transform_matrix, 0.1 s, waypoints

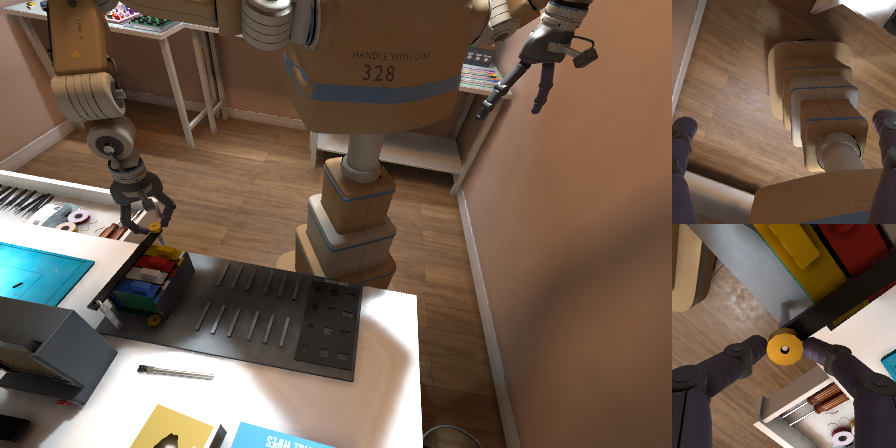R 88 -584 121, 0 0 -100, 28 -96 0, 24, tips 0 -20 146, 0 21 147. L 281 144 438, 0 0 -100, 0 -100 0, 126, tips 0 75 146, 0 -74 147. Base. Camera 682 -431 689, -61 33 -72, 38 92 11
right matrix: 0.959 0.284 0.002 0.088 0.284 -0.959 -0.001 -0.584 0.002 0.001 -1.000 0.121; gripper: 0.024; thumb: 0.000 -0.020 0.146; index: 0.000 0.021 0.147
left matrix: 1.000 0.000 -0.002 0.281 0.000 -1.000 0.003 0.144 -0.002 -0.003 -1.000 0.438; gripper: 0.126; thumb: 0.000 0.075 0.146; index: 0.000 -0.074 0.147
base: 0.000 0.000 0.000

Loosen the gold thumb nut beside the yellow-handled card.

right matrix: 0.869 0.496 0.000 0.089 0.496 -0.869 0.003 -0.584 0.001 -0.003 -1.000 0.121; gripper: 0.020; thumb: 0.000 -0.015 0.145; index: 0.000 0.020 0.147
left matrix: 1.000 0.000 -0.001 0.281 0.000 -1.000 0.002 0.144 -0.001 -0.002 -1.000 0.438
base: 0.001 0.000 0.000
